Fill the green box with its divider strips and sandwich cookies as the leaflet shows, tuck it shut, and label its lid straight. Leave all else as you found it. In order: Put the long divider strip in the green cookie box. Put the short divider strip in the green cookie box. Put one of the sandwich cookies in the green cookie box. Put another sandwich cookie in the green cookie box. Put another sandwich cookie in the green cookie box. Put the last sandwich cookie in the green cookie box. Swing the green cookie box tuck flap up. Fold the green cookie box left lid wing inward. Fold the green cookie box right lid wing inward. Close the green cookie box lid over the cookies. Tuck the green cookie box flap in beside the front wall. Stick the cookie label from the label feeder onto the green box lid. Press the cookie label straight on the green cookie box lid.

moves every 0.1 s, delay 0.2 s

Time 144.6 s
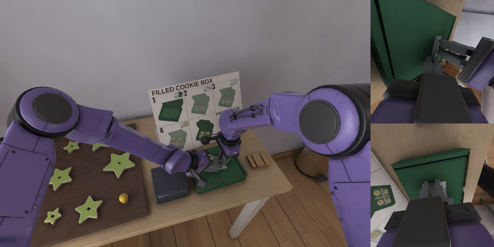C545 R536654351500600500530500405015e551540293 L530651341575562523559421518005e433556311 E505545

L499495499
L497494500
L492492499
L487490497
L481487495
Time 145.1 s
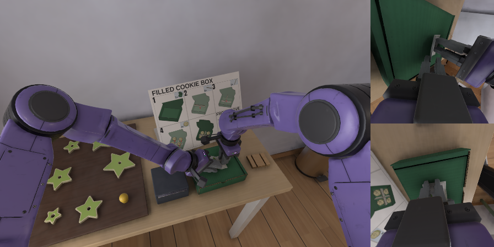C545 R537654351500600500530501404015e551540293 L529649341575561523559421518016e432554310 E505545

L477485494499500501524
L474482495499500503500
L473478496498500505500
L469470499497500510500
L464464501495500515500
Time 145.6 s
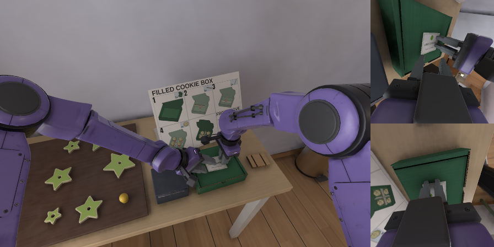C545 R537654351500600500530501404015e551540293 L519641338574563523561423518040e424546306 E505545

R500499500 L458459503494500519500e468468469
R498494499 L453459503493500520500e468472468
R485492496 L447464504494500518500e468479469
R472493492 L443471503495501515500e467486471
R472499491 L440480503496501512500e467493473
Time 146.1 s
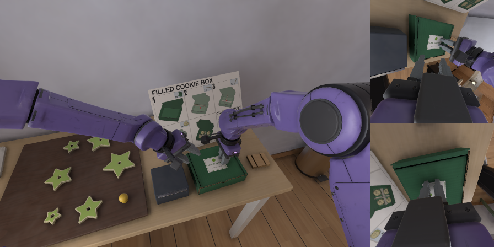C545 R535653350500600500530500404016e550539292 L500625339556581518577441524040e410533292 E505545

R483504494 L441486503496500510500
R495508499 L452491504497500508500
R501510501 L466494503498500506500
R502507501 L482497502499500504500
L492499501
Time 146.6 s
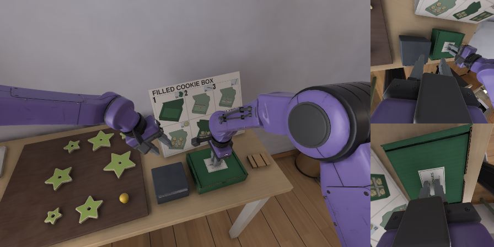C545 R528654349500600500530500404015e547540292 L478618340545588514585453526040e398532283 E505545

R502499499
R499494499
R489493495e500495497
R477493493e499497498
R478499492e501501501
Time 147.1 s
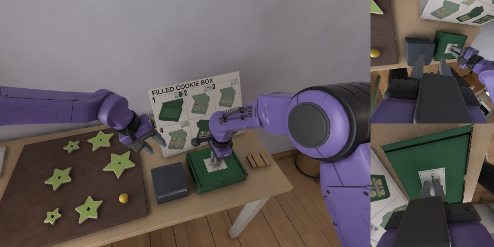C545 R527653348500600500530500404016e546539291 L476618340543589514585455526040e396532282 E505545

R487504496e502504503
R496508499e503506504
R500510501
hold
hold
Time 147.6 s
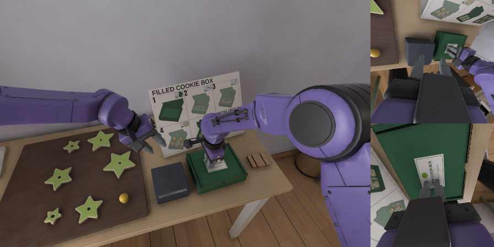C545 R522654346500600500530500404015e547540292 L476618340543589514585455526040e396532282 E505545

hold
hold
hold
hold
hold
hold
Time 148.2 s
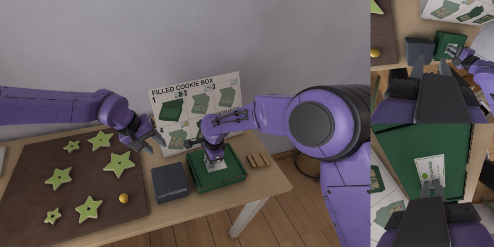C545 R522654347500600501530501404015e547540292 L476618340543589514585455526040e397532282 E505545

hold
L500501502
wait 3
R501495500 L501500501
R501485500
R505471501
R510462501500500500540
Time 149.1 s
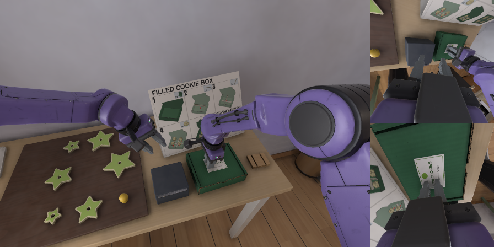C545 R522651346500600500530500404016e547539291 L476618340543589514585455526040e397532282 E505545

R522455503500500500540
R534453505500500500540
R543453508500500500520
R545456509e532481486
R538464508e527487489
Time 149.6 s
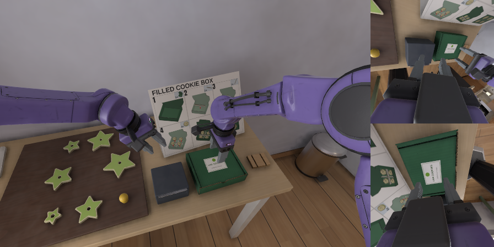C545 R532634348500600501530501404076e555528285 L476618341543589514585455526040e397532282 E505545

R528473506e520492492
R516485503
hold
hold
R500500500
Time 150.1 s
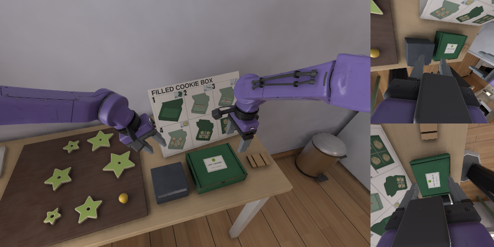C545 R543623351500600501530501405076e563524281 L476618341543589514585455526040e397532282 E505545

L500500500
hold
hold
hold
hold
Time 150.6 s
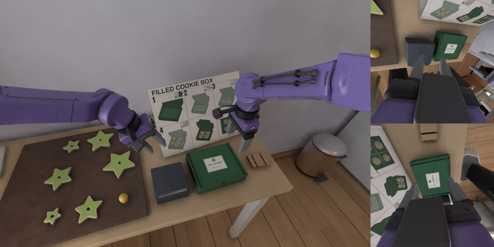C545 R543623351500600500530500404076e563524281 L476618341543589514585455526040e396532282 E505545

hold
hold
hold
hold
hold
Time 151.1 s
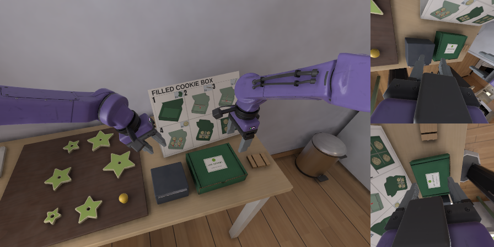C545 R543623351500600500530500404076e563524281 L476618341543589514585455526040e397532282 E505545

done
